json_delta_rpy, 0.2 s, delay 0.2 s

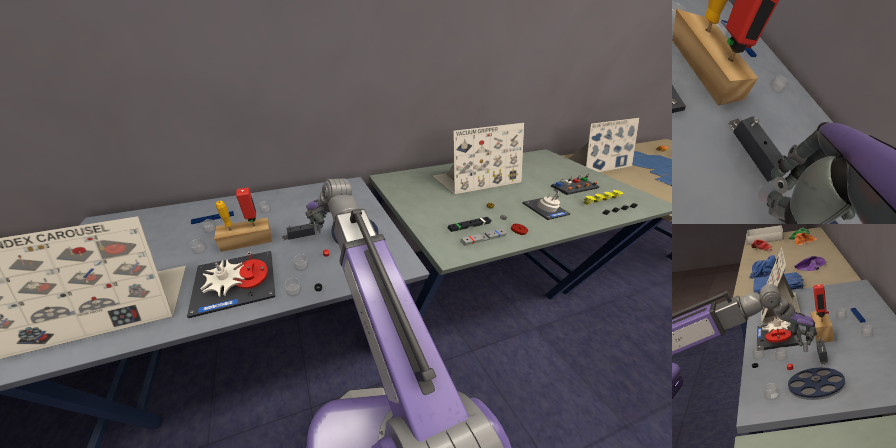R 647 188 92, -2 -1 -100, 86 50 -2, 11, tips 15 35 121, 23 62 123, 6 60 122, -8 28 67, -16 31 58. Base. Camera 40 165 644, 74 -6 -67, -8 -100 0

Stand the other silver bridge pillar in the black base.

{"arm": {"position": {"x": -29.9, "y": 28.5, "z": -0.7}, "rotation": {"roll": -0.9, "pitch": 1.7, "yaw": -7.6}, "grip": 0.00, "ring": {"ring_x": -0.9, "ring_y": 0.8, "ring_z": -1.7}}}
